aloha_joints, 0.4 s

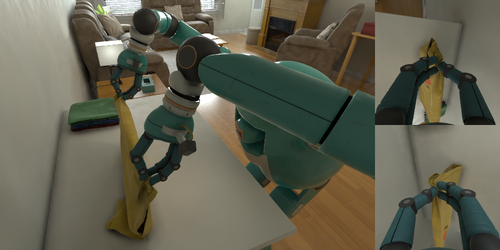R joints 143 76 -83 109 -82 88 63, 538 -181 233, 43 0 -90, -90 -1 -43, 0, tips 0 -7 145, 12 6 146, -12 7 146. L joints 146 78 -87 109 -82 86 62, 539 195 233, 43 0 -90, 90 -1 43, 0, tips 0 9 146, 12 -6 147, -12 -5 146. Torso joints 368. Base. Camera 582 508 555, -31 -77 -56, -93 37 0
[2.544, 1.367, -1.519, 1.906, -1.423, 1.502, 1.078, 0.00, 0.000, 0.009, 0.146, 0.012, -0.006, 0.147, -0.012, -0.005, 0.146, 2.500, 1.329, -1.452, 1.903, -1.439, 1.536, 1.106, 0.00, 0.000, -0.007, 0.145, 0.012, 0.006, 0.146, -0.012, 0.007, 0.146, 0.368, 0.000, 0.000, 0.000]

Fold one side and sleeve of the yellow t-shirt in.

[2.535, 1.390, -1.512, 1.965, -1.391, 1.515, 1.111, 0.00, 0.000, -0.016, 0.132, 0.012, 0.013, 0.137, -0.012, 0.012, 0.138, 2.490, 1.349, -1.445, 1.959, -1.407, 1.548, 1.148, 0.00, 0.000, 0.014, 0.133, 0.012, -0.010, 0.138, -0.012, -0.010, 0.138, 0.368, 0.000, 0.000, 0.000]
